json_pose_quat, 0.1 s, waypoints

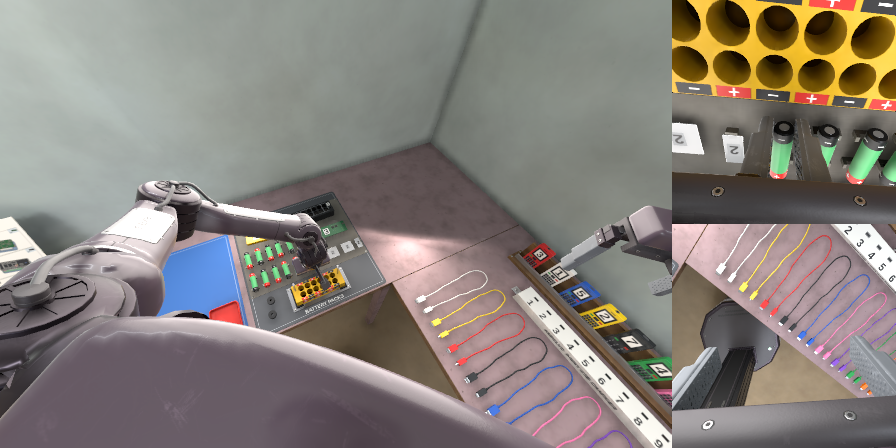R 418 -325 1256, 0 0 -100, 0 -100 0, 110. L 440 234 827, 18 18 -97, -70 71 0, 17. Base. Head 20 54. Camera 124 24 1609, 54 20 -82, 34 -94 0
{"right": {"position": [0.418, -0.325, 1.256], "rotation": [0.000, -1.000, 0.000, 0.001], "gripper": 0.110}, "left": {"position": [0.440, 0.234, 0.827], "rotation": [0.121, -0.375, 0.918, 0.051], "gripper": 0.017}, "base": [0.000, 0.000, 0.000], "head": [0.351, 0.950]}

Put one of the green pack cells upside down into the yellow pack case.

{"right": {"rotation": [0.000, -1.000, 0.000, 0.000]}, "left": {"position": [0.438, 0.227, 0.883], "rotation": [0.111, -0.475, 0.872, -0.043], "gripper": 0.010}, "head": [0.343, 0.947]}
